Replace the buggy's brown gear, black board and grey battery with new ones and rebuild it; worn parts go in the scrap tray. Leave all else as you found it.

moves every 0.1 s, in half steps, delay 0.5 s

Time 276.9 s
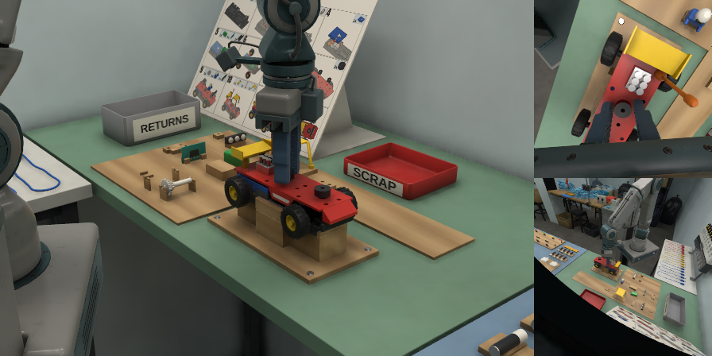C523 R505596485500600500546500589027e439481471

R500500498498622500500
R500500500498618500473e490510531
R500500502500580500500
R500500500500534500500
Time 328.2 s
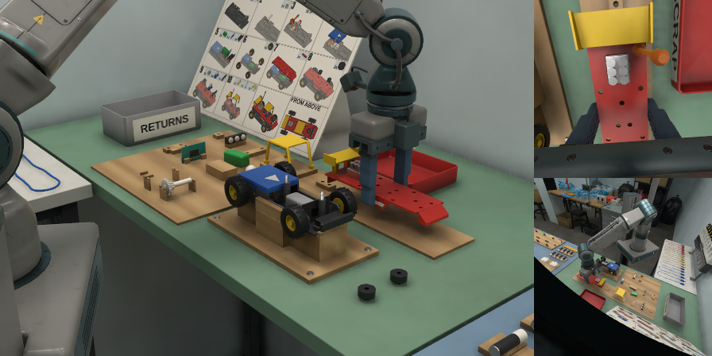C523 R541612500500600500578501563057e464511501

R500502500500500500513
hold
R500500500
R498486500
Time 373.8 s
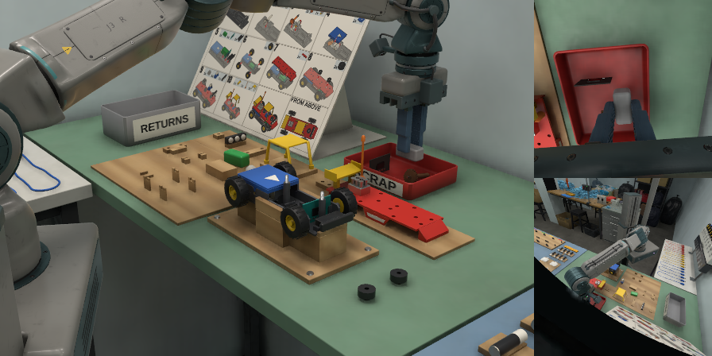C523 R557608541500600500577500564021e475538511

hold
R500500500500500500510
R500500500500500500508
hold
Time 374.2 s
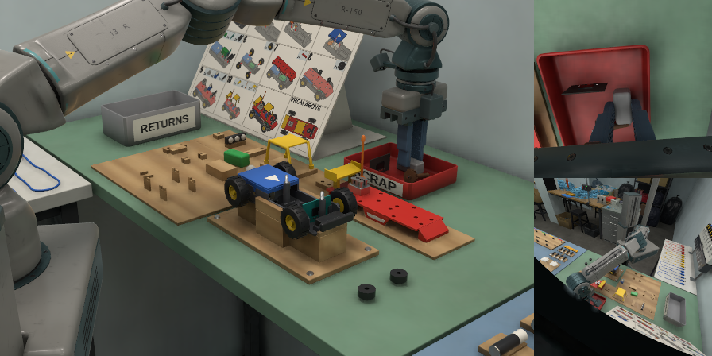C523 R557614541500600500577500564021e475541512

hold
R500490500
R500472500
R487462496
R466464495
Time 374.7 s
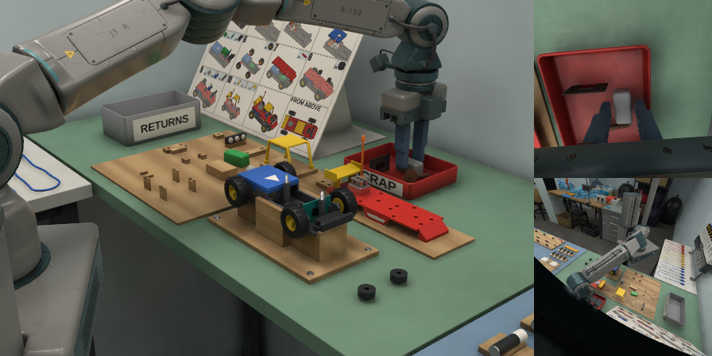C523 R557614541500600500577500564029e475541512

R434468495500498500500
R401472493500494500500
R379476496500492500500
R372478501498492500500
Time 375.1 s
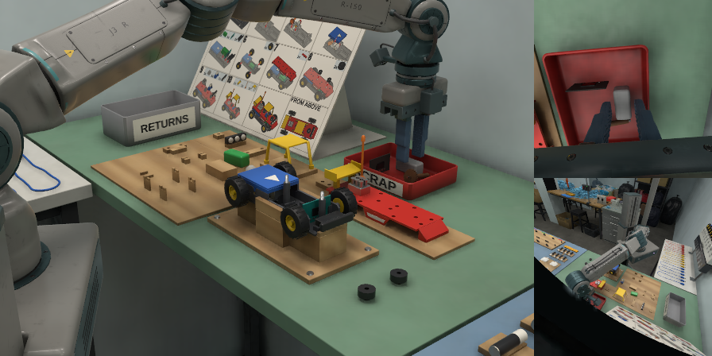C523 R557610541500600500577500564029e475540512

R371484510498492500500e390432510
R371486516498490500500e393442505
R370492524498490500500e398450498
R371496530498492500500e405458493
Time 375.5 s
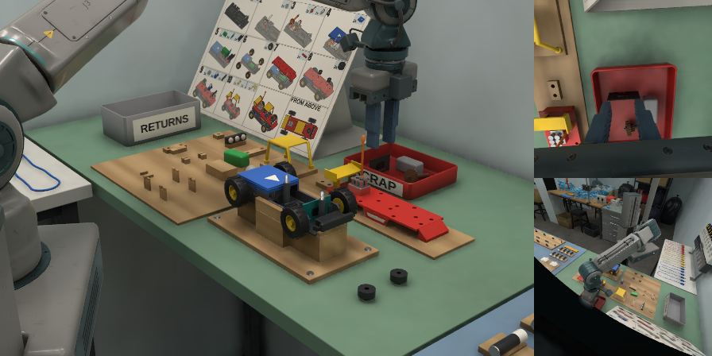C523 R544605540500600500576500566029e462526516

R378506535500492502500e415470493
R387518539500492502500
R415530533
R449536522498498500500
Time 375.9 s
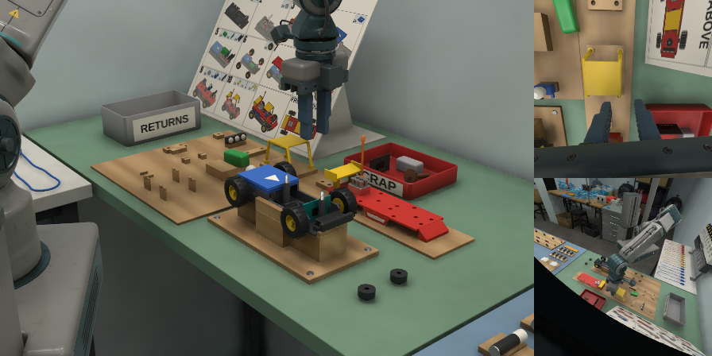C523 R514601542501600500570499571029e438510518

R478530511
hold
hold
hold
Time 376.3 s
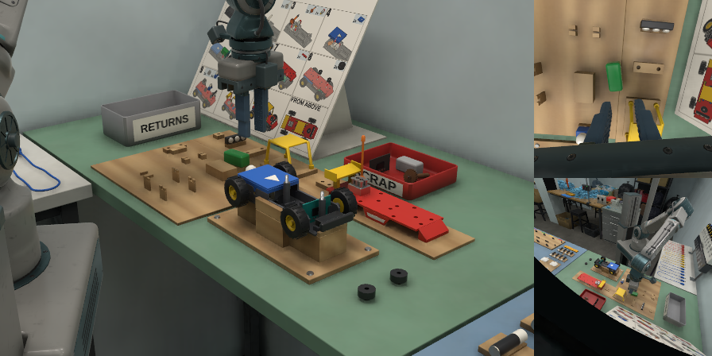C523 R489603549500600500566499575029e420504516

hold
R500512500500498500500
R500524500
R500530500
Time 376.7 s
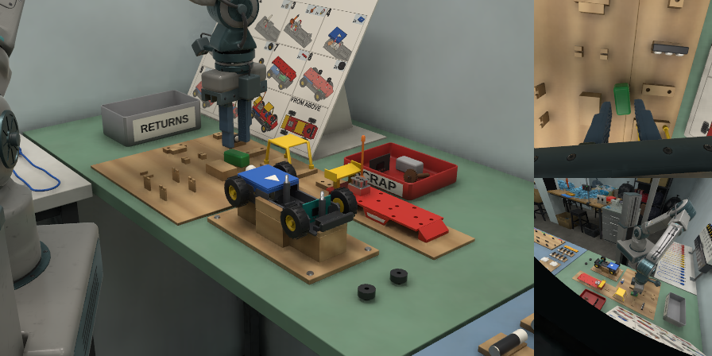C523 R484608551500600500566500575029e416505518

R498524498
R498516498
R500508500500500500471
hold
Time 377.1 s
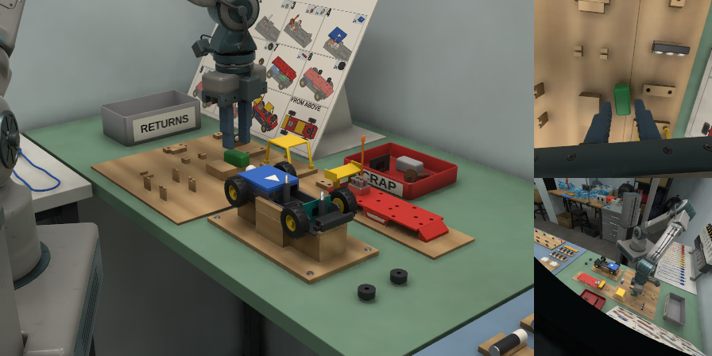C523 R484610551500600500565500576029e416505518

hold
hold
hold
hold
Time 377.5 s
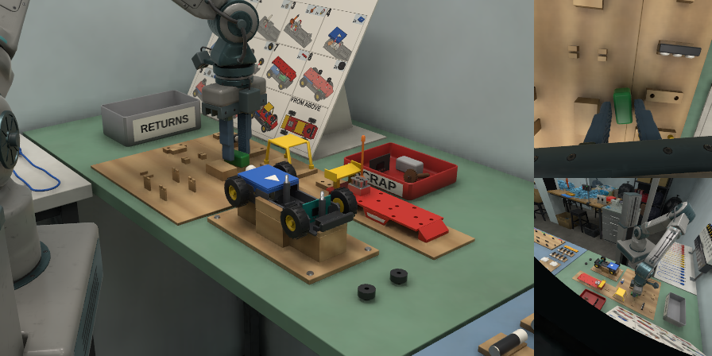C523 R484614551500600500566500576029e417507520

R500494500
R500478500
R503462493
R510450469500502500500
R520444439500504500500
R533442410500506500500
R539446390500508500500
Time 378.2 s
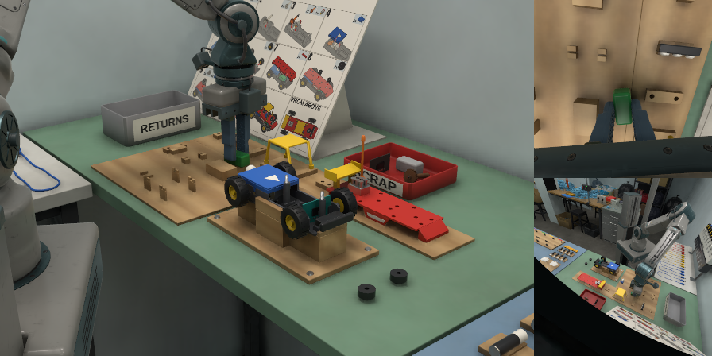C523 R484614551500600499566500576021e417507520

R541454382500510500500e518458447
R541458378500510500500e519464451
R541464378498510500500
R543468377498510500500
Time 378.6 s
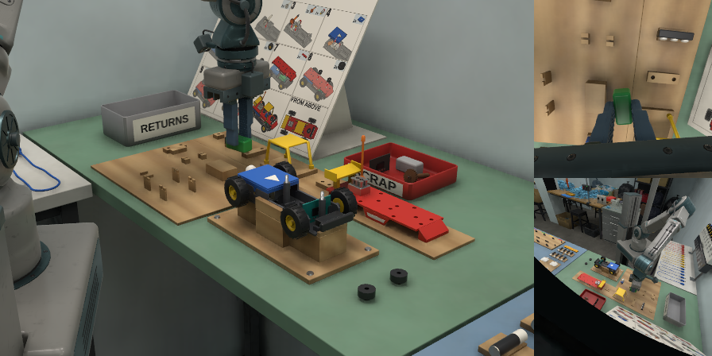C523 R486604545500600500567500575021e417501514

R544474375500510500500
R543480377500508500500
R540496384500508500500
R535512399498506500500
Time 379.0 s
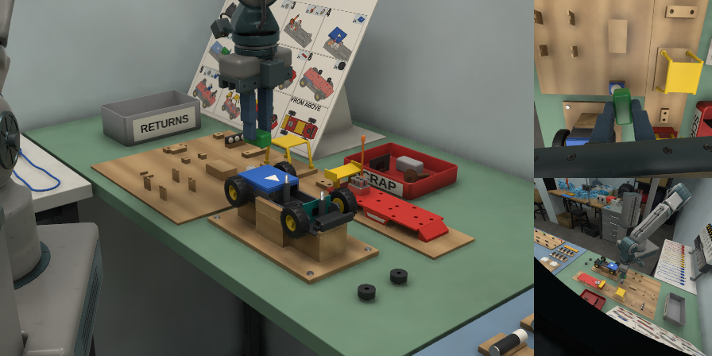C523 R495594521500600500571499570021e421491502

R522528436498504500500
R511534471
R503524493
R500508498
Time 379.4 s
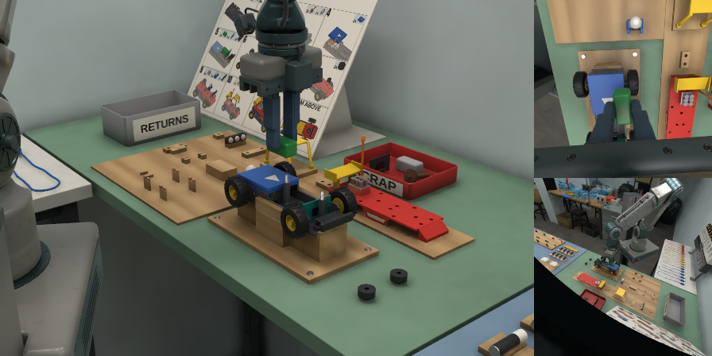C523 R503589497500600501576499566021e428486492

hold
hold
R502512502499500506500
R502522502498500513500
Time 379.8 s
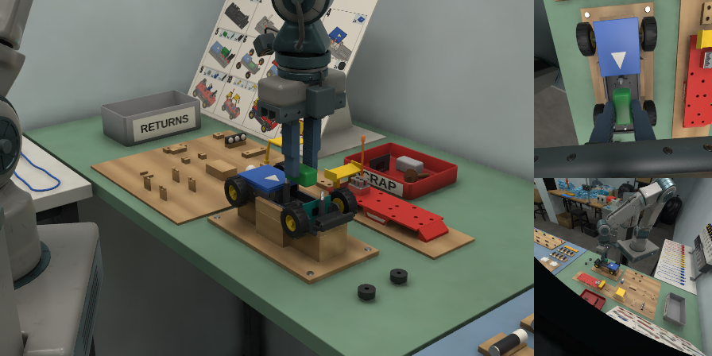C523 R509593479500600500578500563021e436487491

R502528502497500515500
R498526500497500515500
R496520501
R500514500
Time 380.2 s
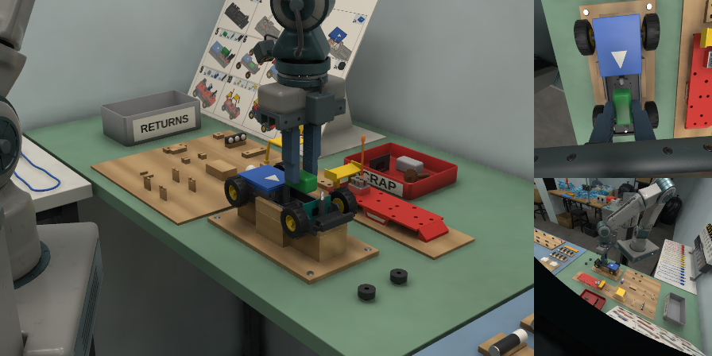C523 R509594479500600500578500563021e437488491

R502506500
R506502499
R506502499
R502504500501500494500
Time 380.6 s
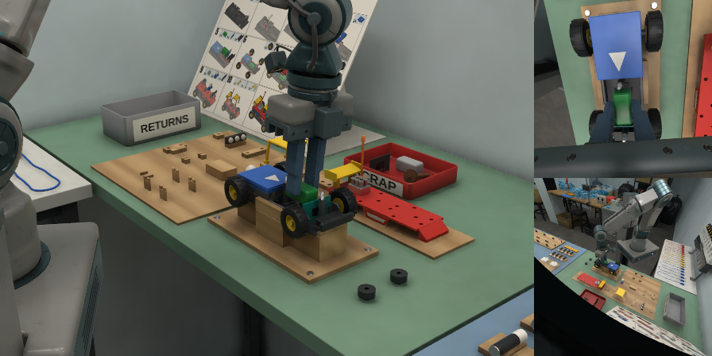C523 R509600479490599498577509563021e443493495

R498508500503500485500
R496508501504500479500
R498506500503500485500
hold
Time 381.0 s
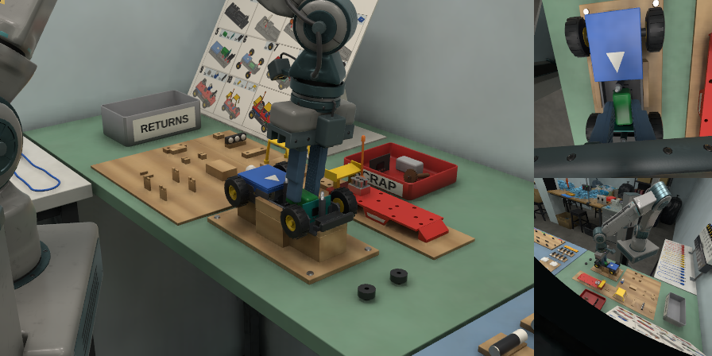C523 R510602479489599498577510563021e445494496

hold
hold
R498500500500500500510
R500500500500500500505
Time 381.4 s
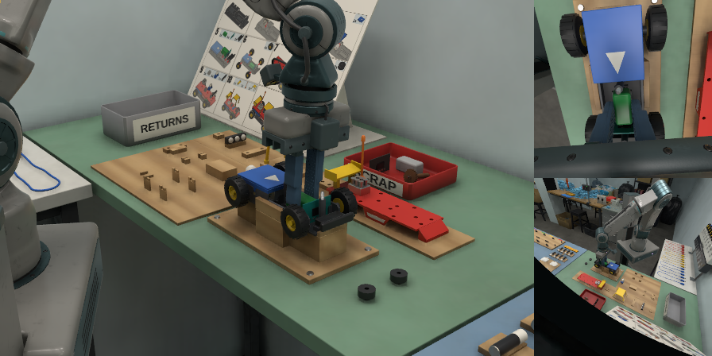C523 R510603479498600499578502563021e442492494

hold
hold
R498498500
R498484500
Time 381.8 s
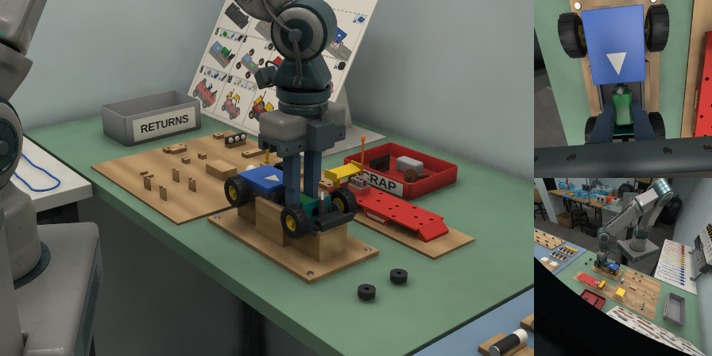C523 R510603479500600500578500563021e441491494

R502466502
R519450513e484494499
R537446523500500500540e496506509
R566464544500500500540
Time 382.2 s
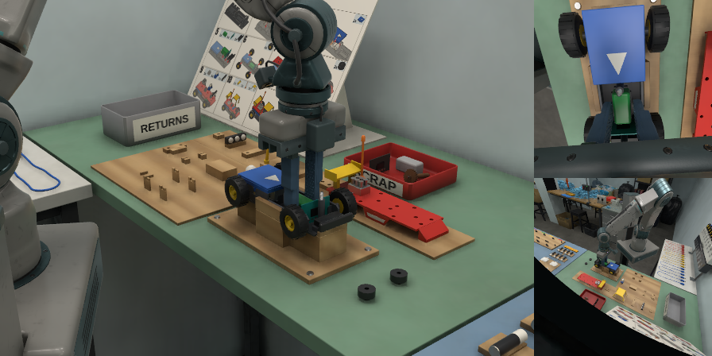C523 R510603479500600500578500563026e441491494

R587490556500500500536
R599516564
R594536563
R580556551
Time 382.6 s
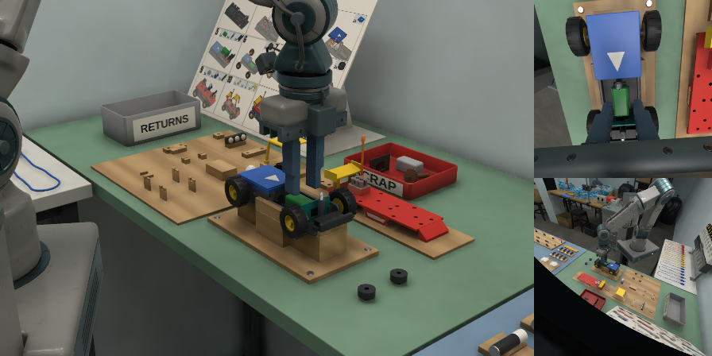C523 R511597480500600500578500563026e439490493

R563570538
R537562523
R515546511
R502524502
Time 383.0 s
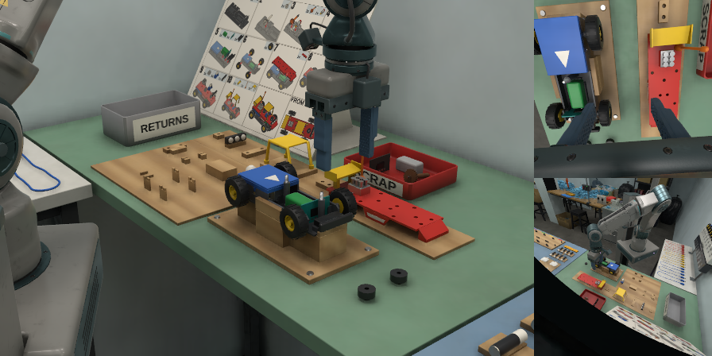C523 R527593491500600500578500563070e448498500

R500510500
hold
hold
R500516500
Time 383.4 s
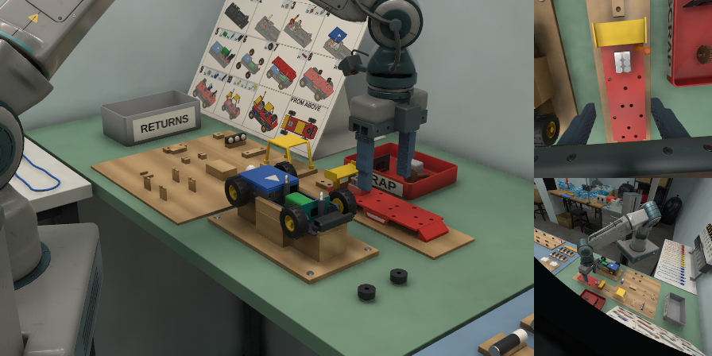C523 R541606500499600499578501563070e461512505

R500532500
R500536500
R500530500
R500520500
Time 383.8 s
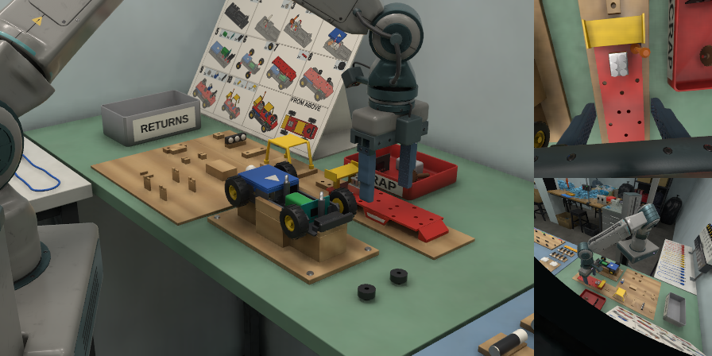C523 R541609500500600500578500563070e462513506

R500510500500500500460
R498502500500500500460
R498500500500500500460
R500500500500500500490
